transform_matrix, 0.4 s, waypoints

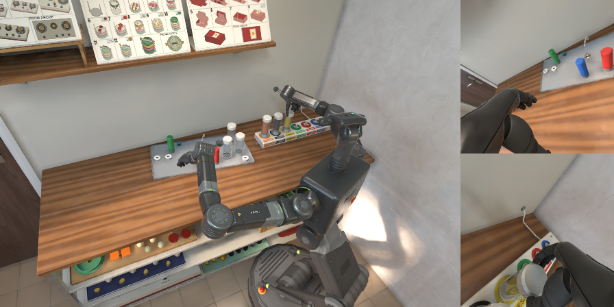R 571 -529 1012, 0 0 -100, -2 -100 0, 50, tips 8 13 124, 25 77 126, 7 78 125, -10 43 56, -22 42 51. L 511 339 1109, 0 0 -100, -100 0 0, 96, tips 15 12 123, 21 -106 124, 4 -106 125, -13 -107 122, -28 -104 102. Base. Camera -241 890 2064, 51 -54 -68, -70 -71 4
right matrix: 1.000 -0.023 0.003 0.571 -0.023 -1.000 0.002 -0.529 0.003 -0.003 -1.000 1.012; gripper: 0.050; thumb: 0.008 0.013 0.124; index: 0.025 0.077 0.126; middle: 0.007 0.078 0.125; ring: -0.010 0.043 0.056; little: -0.022 0.042 0.051
left matrix: 0.001 -1.000 -0.003 0.511 -1.000 -0.001 0.001 0.339 -0.001 0.003 -1.000 1.109; gripper: 0.096; thumb: 0.015 0.012 0.123; index: 0.021 -0.106 0.124; middle: 0.004 -0.106 0.125; ring: -0.013 -0.107 0.122; little: -0.028 -0.104 0.102
base: 0.000 0.000 0.000

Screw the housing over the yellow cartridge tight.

right matrix: 0.995 -0.099 0.002 0.571 -0.099 -0.995 -0.001 -0.528 0.002 0.001 -1.000 1.012; gripper: 0.035; thumb: 0.022 0.029 0.122; index: 0.023 0.068 0.124; middle: 0.006 0.069 0.123; ring: -0.011 0.043 0.056; little: -0.021 0.041 0.051
left matrix: 0.001 -1.000 -0.002 0.511 -1.000 -0.001 -0.001 0.339 0.001 0.002 -1.000 1.109
